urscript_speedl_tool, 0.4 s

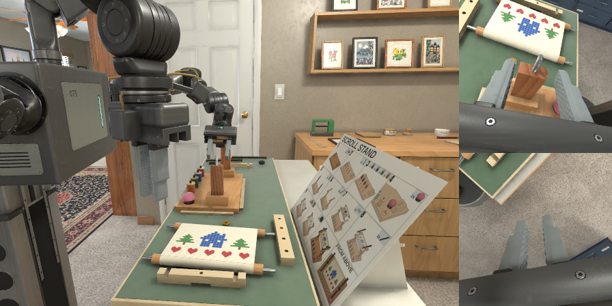R -110 136 336, -1 100 0, 82 1 -57, 18. L -40 204 789, -8 53 -84, -100 -6 5, 48. Base. Camera 399, 0 24 97, 100 1 0

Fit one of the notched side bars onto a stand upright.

speedl(in_tool([0.000, 0.000, 0.000, 0.00, 0.00, 0.00]), a=5) # right
rq_move(214) # right
speedl(in_tool([-0.063, -0.013, -0.158, 0.10, -0.39, -0.57]), a=5) # left
rq_move(174) # left
set_base([0.000, 0.000, 0.000])
